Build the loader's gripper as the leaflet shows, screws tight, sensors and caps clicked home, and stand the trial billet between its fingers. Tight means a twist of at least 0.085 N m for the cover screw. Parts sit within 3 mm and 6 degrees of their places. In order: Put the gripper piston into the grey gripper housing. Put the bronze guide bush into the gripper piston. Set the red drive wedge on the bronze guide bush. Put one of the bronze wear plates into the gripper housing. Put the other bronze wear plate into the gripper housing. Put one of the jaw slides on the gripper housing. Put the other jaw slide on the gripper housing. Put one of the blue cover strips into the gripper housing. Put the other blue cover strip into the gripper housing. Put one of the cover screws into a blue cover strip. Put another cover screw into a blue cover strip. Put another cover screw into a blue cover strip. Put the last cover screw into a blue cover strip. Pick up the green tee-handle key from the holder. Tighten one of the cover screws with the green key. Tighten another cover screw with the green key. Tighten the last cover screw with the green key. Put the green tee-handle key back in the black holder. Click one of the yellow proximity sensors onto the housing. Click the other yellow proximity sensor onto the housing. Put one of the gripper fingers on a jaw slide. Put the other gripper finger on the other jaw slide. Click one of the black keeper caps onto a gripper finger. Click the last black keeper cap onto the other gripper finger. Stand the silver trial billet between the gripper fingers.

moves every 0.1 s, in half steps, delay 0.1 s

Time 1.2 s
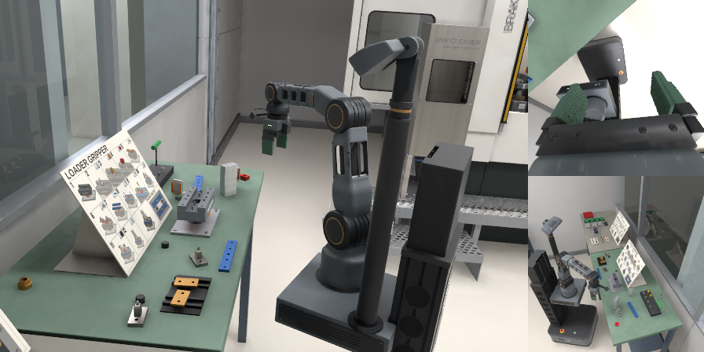C520 R515616633500600500548500588094e560565561

hold
R500496500
R500490500e500490500
R500478500e500478500
R500468500e500466500
R500460500e500460500
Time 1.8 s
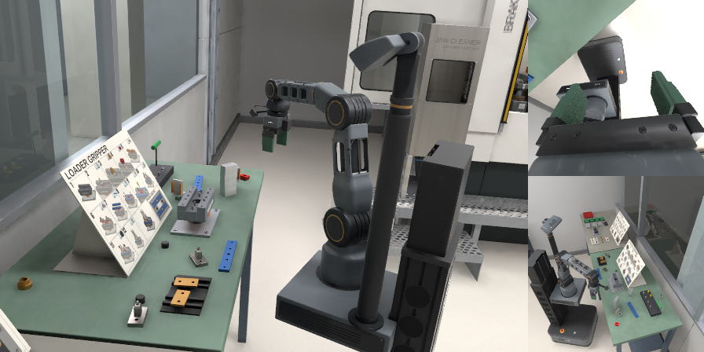C520 R515611633500600500548500588094e560561560

R500452500e500458500
R500450500e500458500
R500454500e500458500
R500458500e500458500
R500458500e500458500
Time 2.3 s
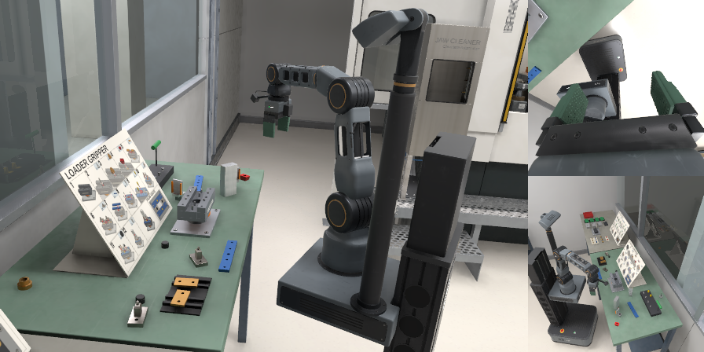C520 R515598633500600500548500588094e560549560

R500458500e500458500
R500458500e500458500
R500460500e500458500
R500460500e500458500
R500458500e500458500
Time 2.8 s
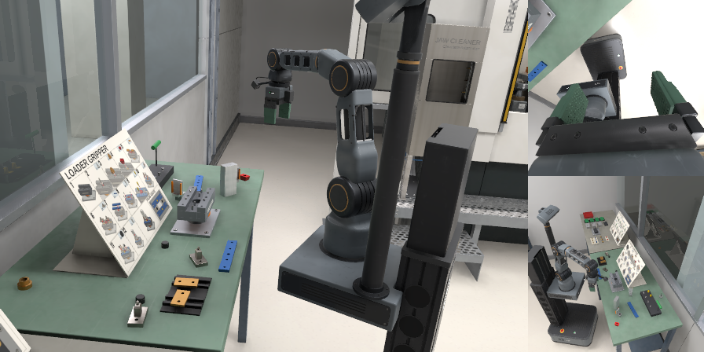C520 R515587633500600500548500588094e560538560

R500456500e500458500
R500456500e500458500
R500458500e500458500
R500462500e500458500
R500460500e500458500
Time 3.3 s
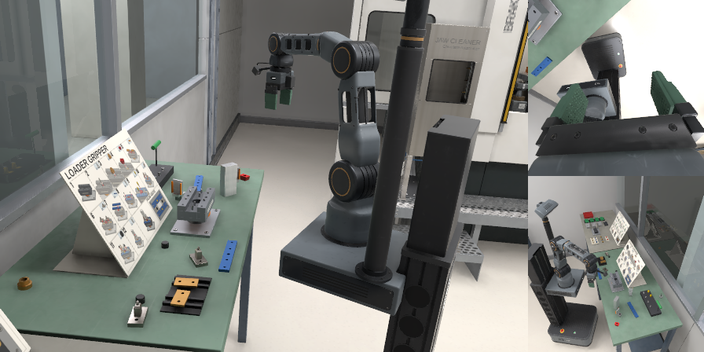C520 R515575633500600500548500588094e560526560

R500460500e500458500
R500458500e500458500
R500458500e500458500
R500462500e500458500
R500472500e500458500
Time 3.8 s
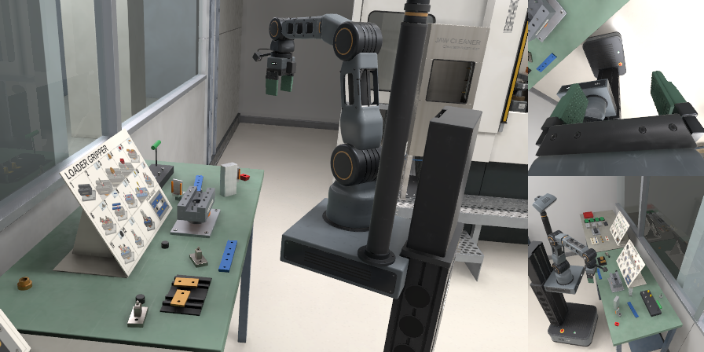C520 R515564633500600500548500588094e560515560

R500482500e500472500
hold
hold
hold
hold
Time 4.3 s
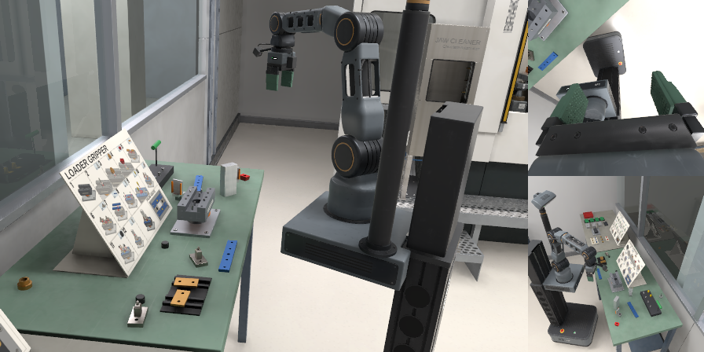C520 R515562633500600500548500588094e560511560

B501500501
B508500508
B520500521
R494500503 B534501536
B546502548
B554503556
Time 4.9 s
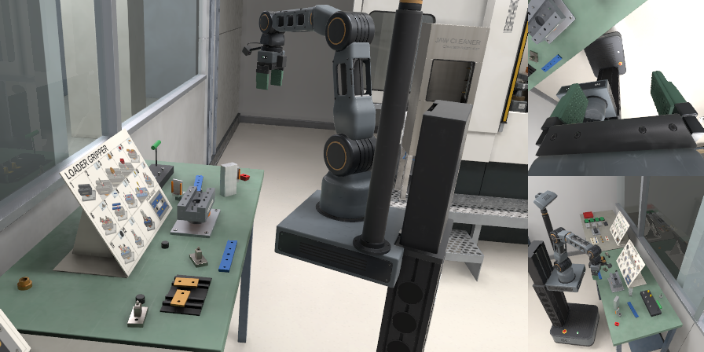C520 R499562632500600500541500591094e545511564

R496500498 B558503560
B559503560
B556503555
B549502549
B538502538
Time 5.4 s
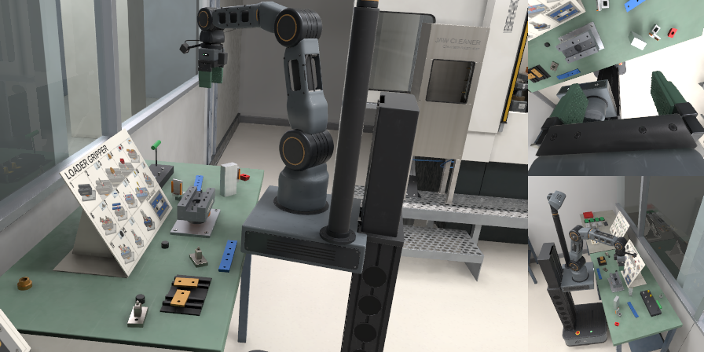C520 R451562624500600500520500598094e513511567

R504498500 B524501524
B510500510
R506498501 B502500510
B500500523
B500500535
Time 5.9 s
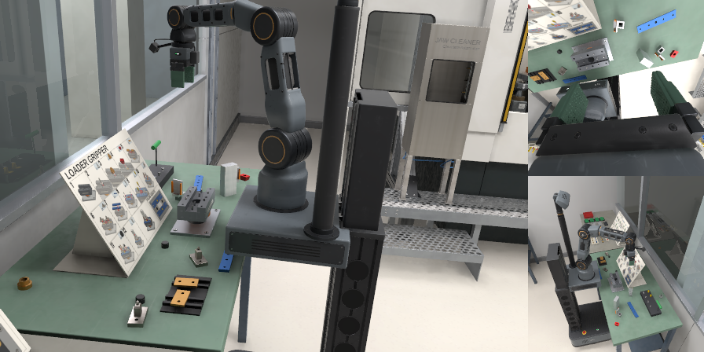C520 R438562618500600500513500599094e506511566

B499500532
B499500516
R502500502
hold
hold
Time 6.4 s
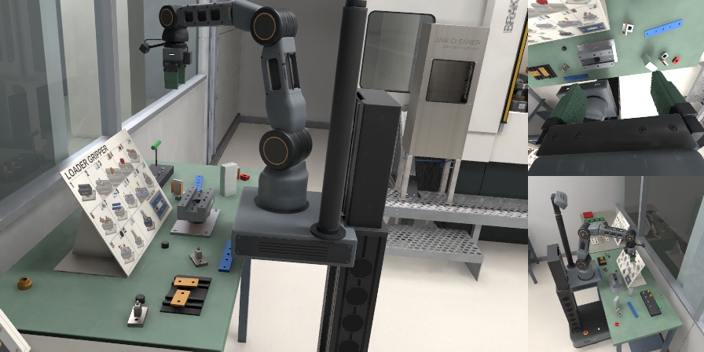C520 R434562611500600500505500600094e506511565

hold
hold
hold
hold
R491492507500500500460
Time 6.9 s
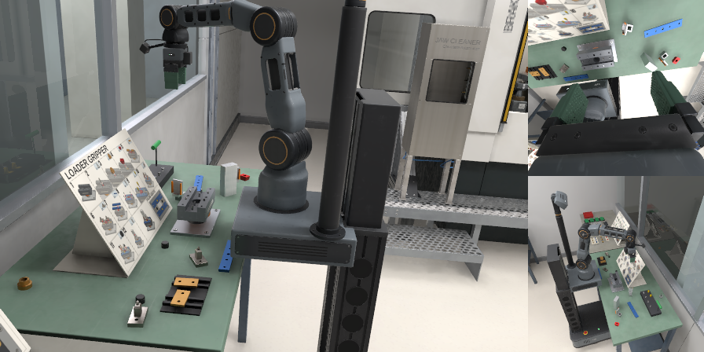C520 R434562611500600500506500600094e506511565

R479490514500500502460
R460514528500502504460
R445544537503504508500
R434568546503506510500
R430578548503506514460
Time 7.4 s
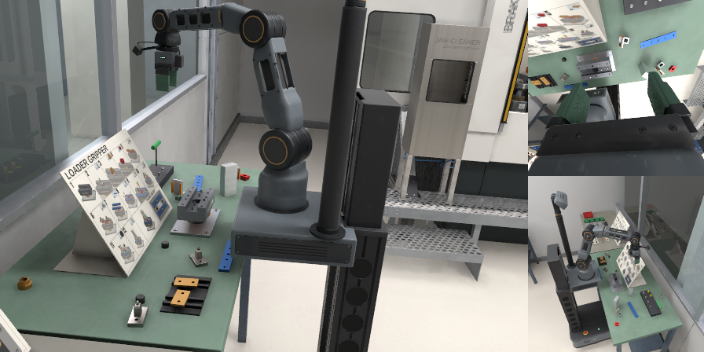C520 R423569619496600501508499600076e496515571

R428584548503506514460
R430586546503506514500
R430588546503506514500
R432586546503506516500
R432586546503506516500
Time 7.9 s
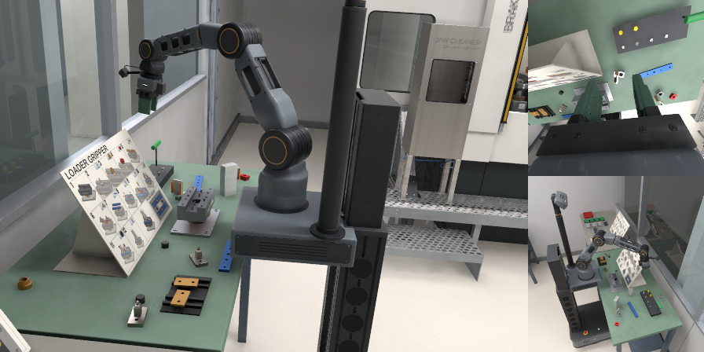C520 R404592632484599504514498599037e480525582

R432588546503506516500
R432588546503506514500
R432586546503506514500
R430586546503506516500
R432588546501506516500
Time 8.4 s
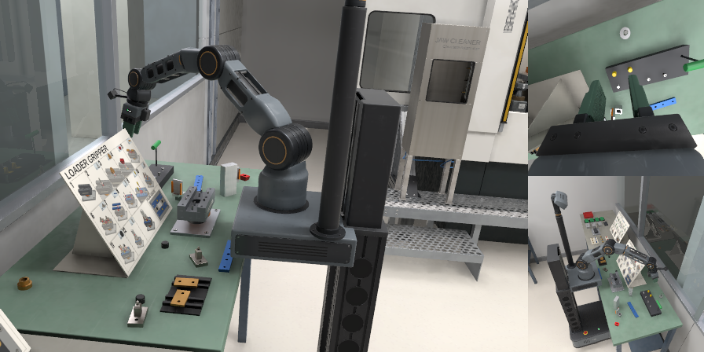C520 R386616645472596507520498598036e466544593

R436590546501506514500
R439592541501506514500
R451588532501506514500
R464580523503504510500
R479558514503502506500
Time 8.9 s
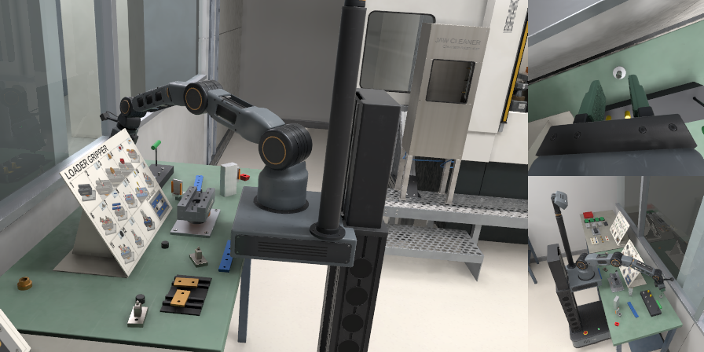C520 R372640654462592510525500597036e456571601

R490538505
R498518500
R500508500500500502500
hold
hold
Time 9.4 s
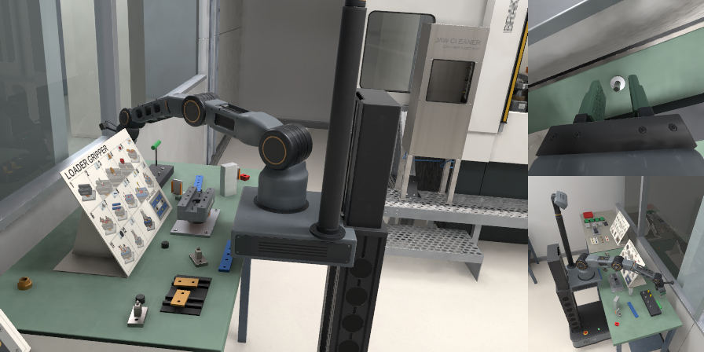C520 R371645655461591510525500597036e456576601

hold
R498510498500500500490
R497520494
R499526494
R500526496
R500522500
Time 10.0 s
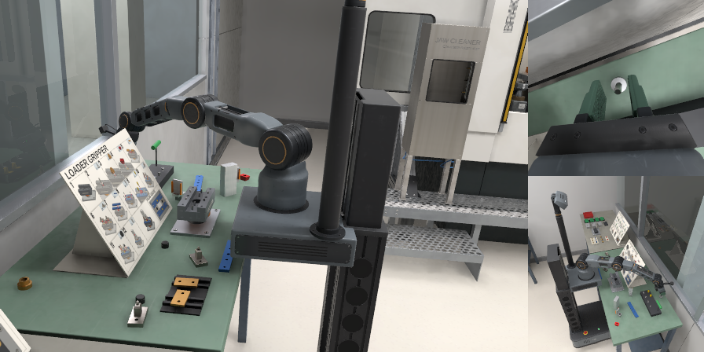C520 R370649654461591510525500597026e455579601

R500518500
hold
hold
R500500500500500500474
hold
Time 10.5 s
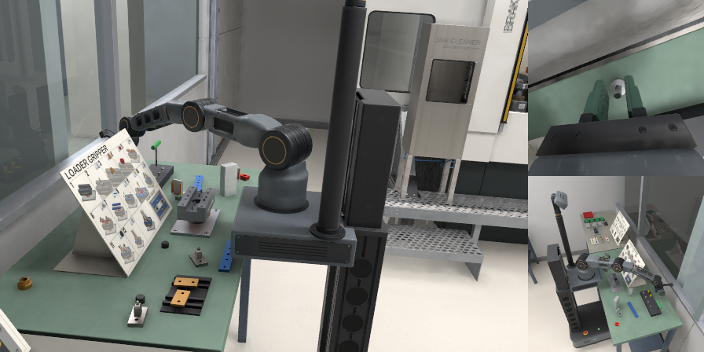C520 R370653654461591510525500597026e455581601

hold
hold
hold
hold
hold
hold
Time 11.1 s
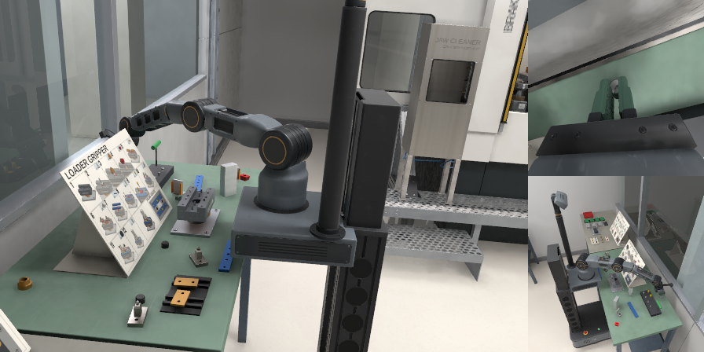C520 R370653654461591510525500597011e455581601

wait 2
R500480500
R500458500500498500500
R500428498500490500500
R502406496500480500500
R509388489500472500500
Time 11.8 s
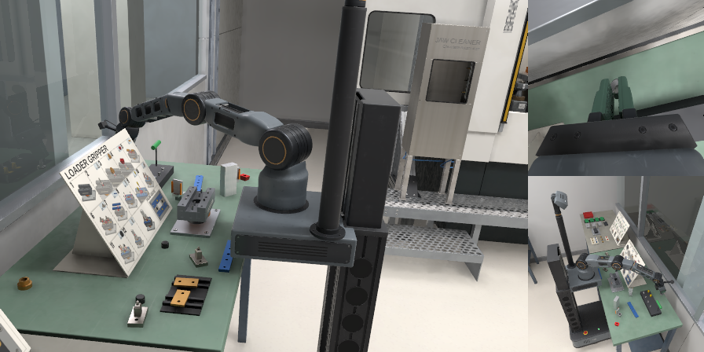C520 R370638654460591507517500598011e456572601

R520390480500468500500
R541422464500470500500
R560458449500474500500
R573480437500474498500
R586490426500470498500
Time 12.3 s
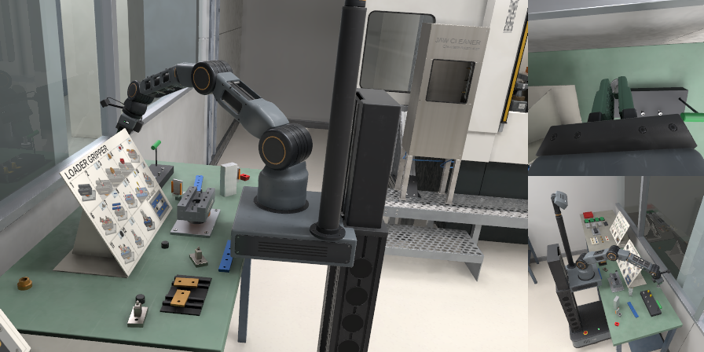C520 R382620643459591497491499600011e466546595

R595498419500466498500
R601502415498464498500
R599502415498464498500
R599502415500466498500
R599502415500466498500
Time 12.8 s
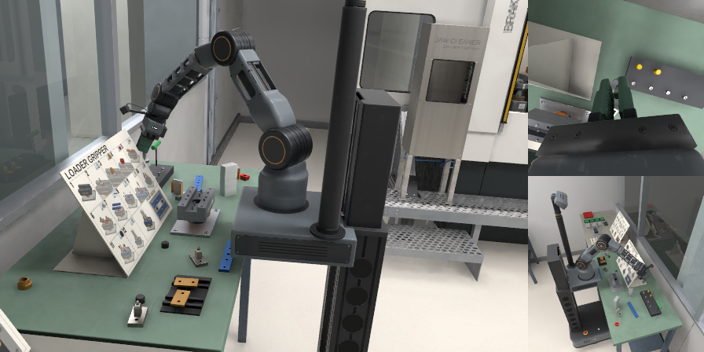C520 R408620620463591485460499592011e482525585

R599502415500464498500
R599502417498464498500
R599502417498464500500
R599502415500464500500
R599502415500466498500
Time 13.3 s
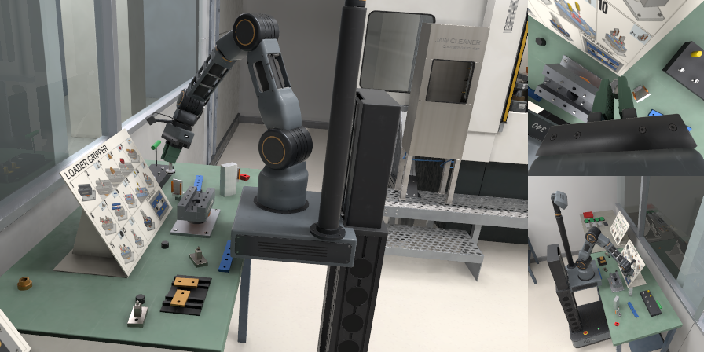C520 R435620597469591473432499574011e497515573

R595508419500468498500
R584518430500472498500
R566528446498478498500
R536532471498488498500
R513528491
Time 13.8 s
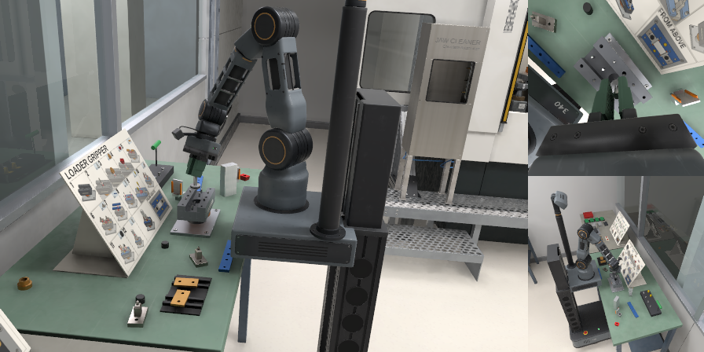C520 R454625581477591467418500557011e506512566

R504516498
R502506498
hold
hold
hold
R500502498
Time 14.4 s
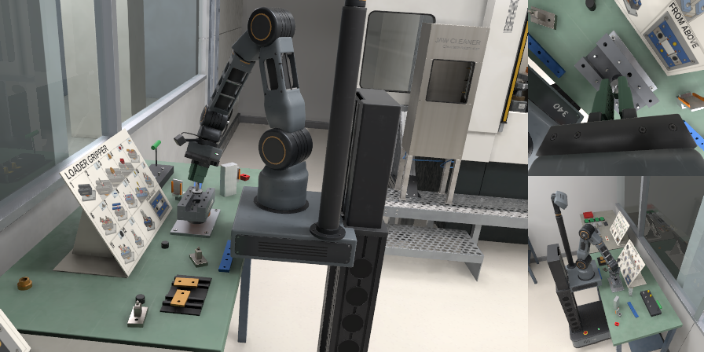C520 R454628580477591467418500557011e504512567

R500506496
R500508496
R500510500
R500512500
R500512500
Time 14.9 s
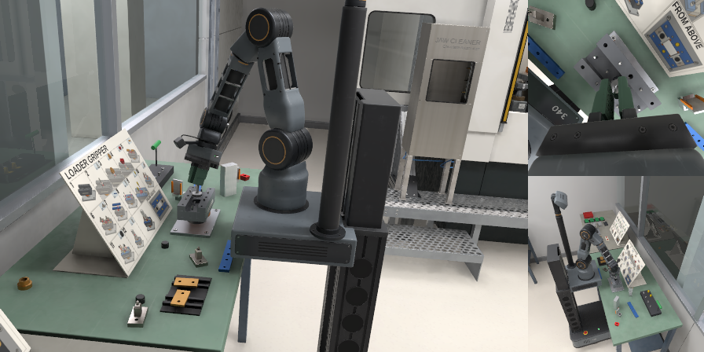C520 R454630580477591467418500557011e502513569

R500510500
R500510500
R500510502
R500510500
R500510500
